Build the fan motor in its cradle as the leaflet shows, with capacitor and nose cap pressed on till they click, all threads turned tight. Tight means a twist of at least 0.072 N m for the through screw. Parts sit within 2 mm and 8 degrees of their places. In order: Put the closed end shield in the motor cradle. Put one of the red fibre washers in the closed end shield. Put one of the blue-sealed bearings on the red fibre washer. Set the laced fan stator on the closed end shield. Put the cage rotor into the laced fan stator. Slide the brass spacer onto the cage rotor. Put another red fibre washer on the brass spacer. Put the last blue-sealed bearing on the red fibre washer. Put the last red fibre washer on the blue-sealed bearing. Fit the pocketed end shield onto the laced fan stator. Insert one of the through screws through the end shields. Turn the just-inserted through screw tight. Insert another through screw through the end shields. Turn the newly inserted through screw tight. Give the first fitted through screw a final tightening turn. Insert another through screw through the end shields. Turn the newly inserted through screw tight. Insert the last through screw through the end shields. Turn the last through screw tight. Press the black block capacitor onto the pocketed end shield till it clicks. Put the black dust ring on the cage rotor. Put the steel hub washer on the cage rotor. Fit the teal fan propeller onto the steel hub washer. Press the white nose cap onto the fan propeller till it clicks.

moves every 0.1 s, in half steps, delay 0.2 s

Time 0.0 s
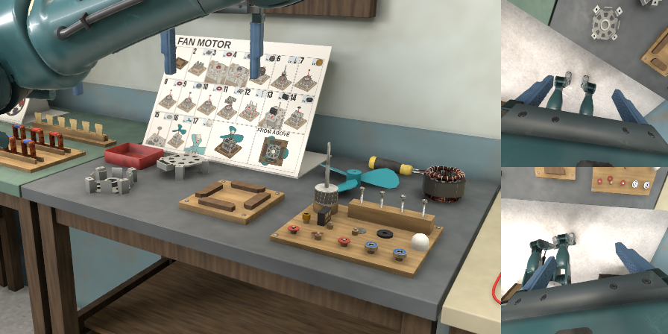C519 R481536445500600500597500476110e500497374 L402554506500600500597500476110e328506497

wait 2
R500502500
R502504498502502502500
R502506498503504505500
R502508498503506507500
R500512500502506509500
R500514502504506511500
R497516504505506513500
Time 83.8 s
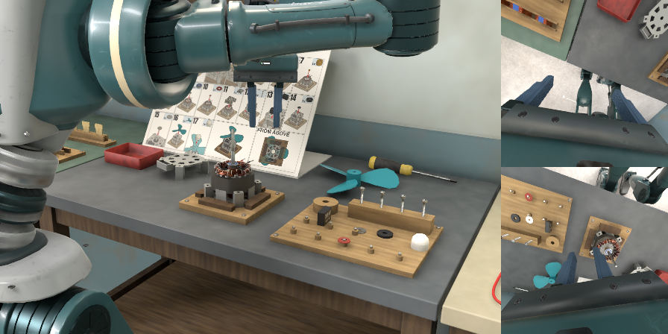C519 R503568498500600501400500503032e544516435 L390554536500600501593500464110e315509539

R576554416
R574564419
R571572425e453518411
R558574436
R542574455
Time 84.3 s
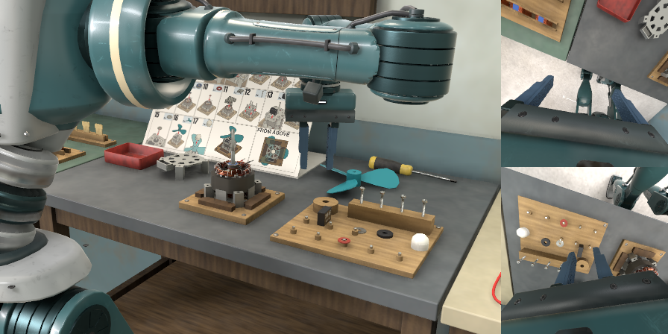C519 R525582476500600500400500503032e536524402 L390554536500600500593500464110e315509539

R524562474
R508544489
R501526496
R500510500
hold
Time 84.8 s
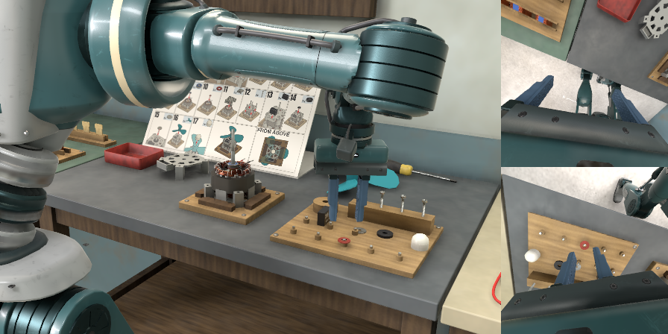C519 R534599466500600500400500503032e531525393 L390554536500600501593500464110e315509539

hold
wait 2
R498508500
R498520500
R500528500
R500530500
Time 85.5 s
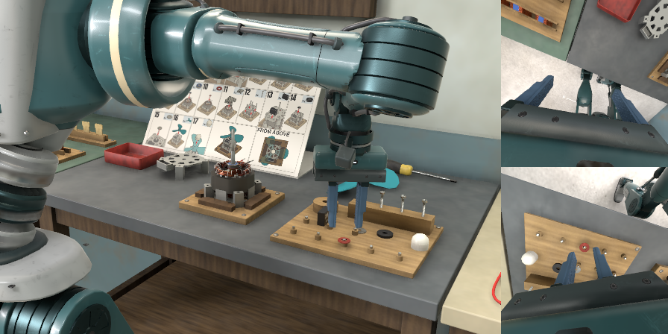C519 R534601466500600500400500503032e532525393 L390554536500600501593500464110e315509539

R500526500
R500518500
R500510500
hold
hold
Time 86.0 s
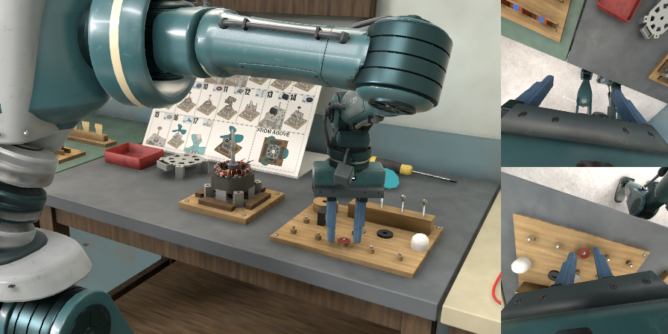C519 R534607466500600500400500503032e533525396 L390554536500600501593500464110e315509539

R500500500500500500485
hold
hold
hold
hold
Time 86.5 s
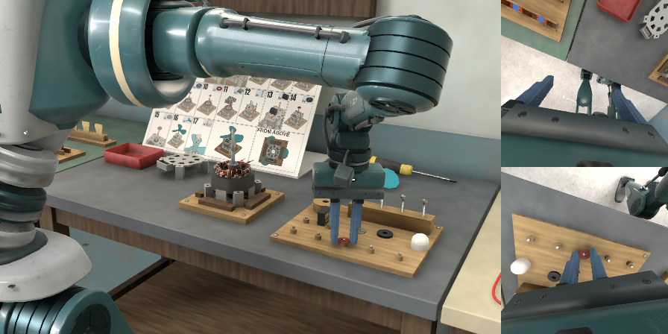C519 R534608466500600500400500503021e533525396 L390554536500600501593500464110e315509539

hold
R500488500
R497472504
R482452519
R463440539e512504521
R447432559e526504544
R437432569
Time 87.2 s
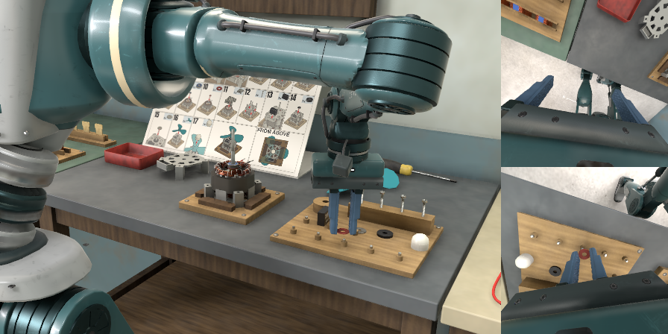C519 R533602467500600500400500503020e533525395 L390554536500600501593500464110e315509539

R432434574
R427436577
R427440577
R425442579
R425444579e514462621
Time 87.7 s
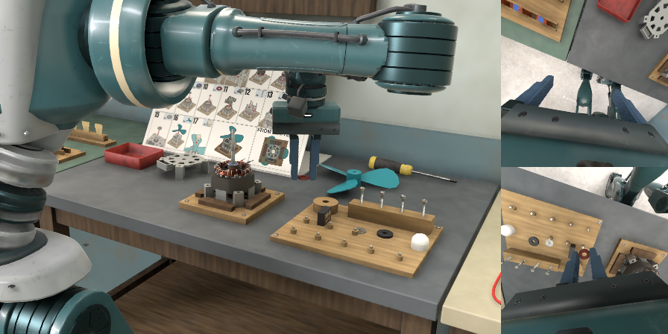C519 R516584484500600500400500503020e541523414 L390554536500600501593500464110e315509539

R427446579e501456623
R427450579e490456620
R429456575
R441470561
R456486546
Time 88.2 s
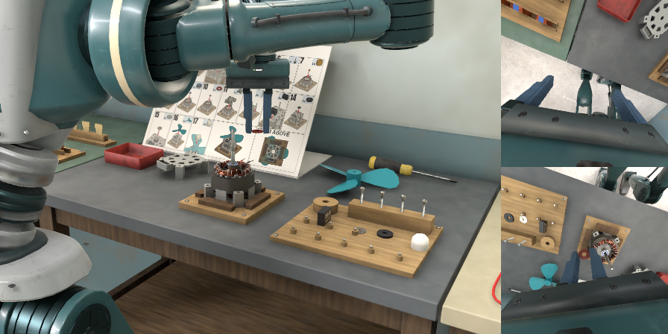C519 R496570505500600499400500503020e543513447 L390554536500600501593500464110e315509539

R476506526
R492516509
R500514500
hold
hold
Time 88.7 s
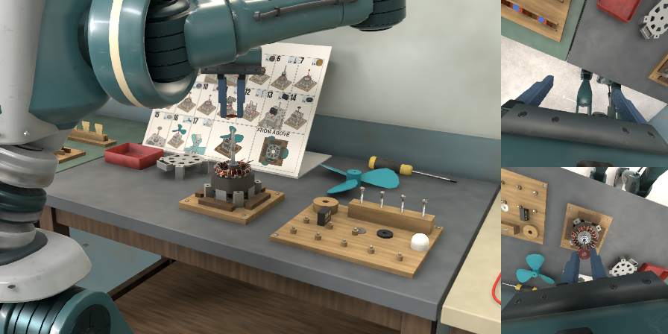C519 R485567515500600500400500503020e538510462 L390554537500600501593500464110e315509539

hold
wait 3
R501510504
R502518509
R502522509
R503522507
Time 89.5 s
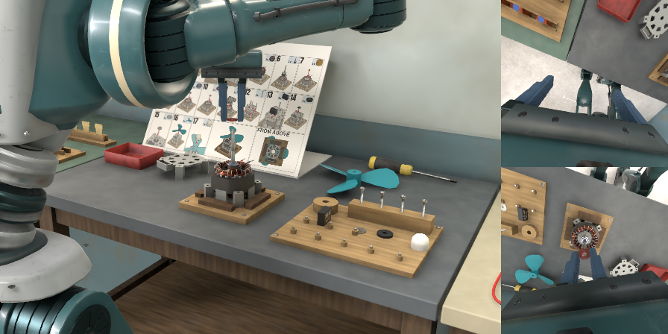C519 R486569515500600500400500503020e539510462 L390554536500600501593500464110e315509539

R502522502
R500526500
R498538500
R498550500
R500556500e498516508
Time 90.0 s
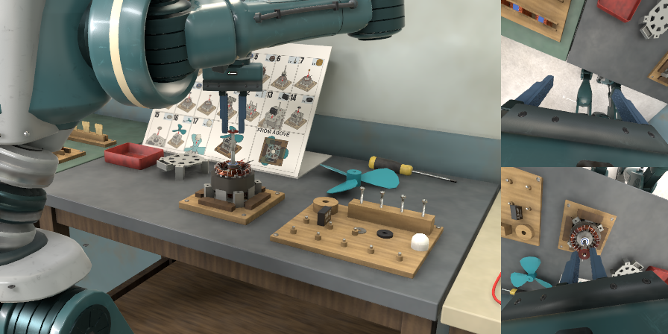C519 R486576516500600500400500503020e539513463 L390554536500600501593500464110e315509539

R500556500
R500546500
R500532500
R500514500
hold
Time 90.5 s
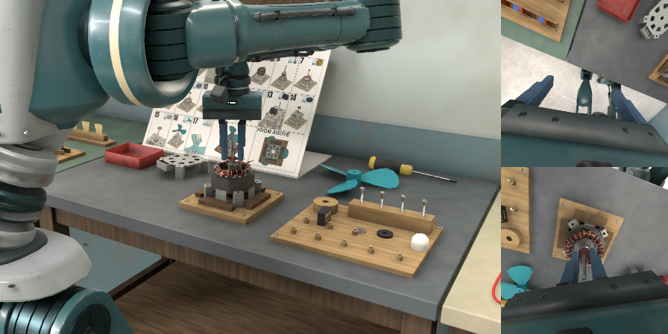C519 R486589516500600500400500503020e538518465 L390554536500600501593500464110e315509539

hold
hold
R500500500500500500510
R500500500500500500506
hold
hold
